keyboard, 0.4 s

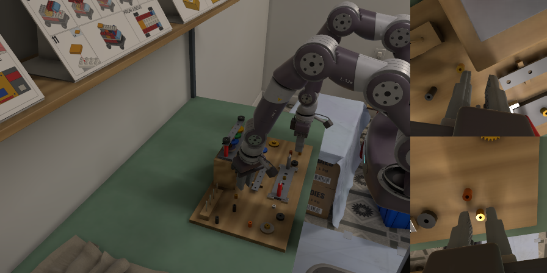R 362 737 1070, 0 100 0, 39 0 92, 21. L 122 720 834, -8 99 15, 87 -1 50, 21. Base. Camera 789, 0 54 84, 100 1 0

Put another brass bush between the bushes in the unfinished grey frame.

L> a19 f12 s4 i1 e6 j1
